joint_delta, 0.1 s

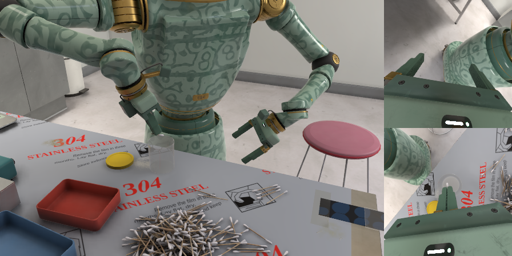R joints 133 73 -126 132 120 -69 150, 420 -237 737, -7 38 -92, 98 17 0, 1. L joints 41 49 -66 114 103 -64 141, 323 79 560, -31 -70 -65, -95 21 23, 110. Torso joints 110. Camera 1152 -436 1134, -82 33 -46, 38 93 0

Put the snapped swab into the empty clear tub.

R471436488516404530590499
